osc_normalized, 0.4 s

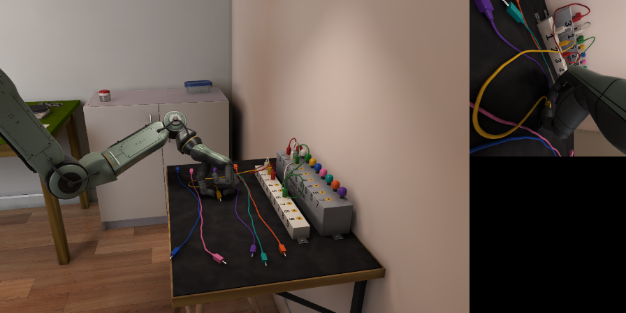R 643 68 6, -6 -56 -83, 99 -16 4, 9, tips 22 36 128, 24 76 130, 8 52 89, -14 48 80. Base. Camera 443 -872 529, 24 90 -38, 97 -25 0

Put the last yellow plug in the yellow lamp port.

[-0.005, 0.003, -0.002, 0.134, -0.016, 0.002, 0.84, 0.000, 0.000, 0.000, 0.000, 0.000, 0.000, 0.000, 0.000, 0.000, 0.000, 0.000, 0.000, 0.000, 0.000, 0.000]
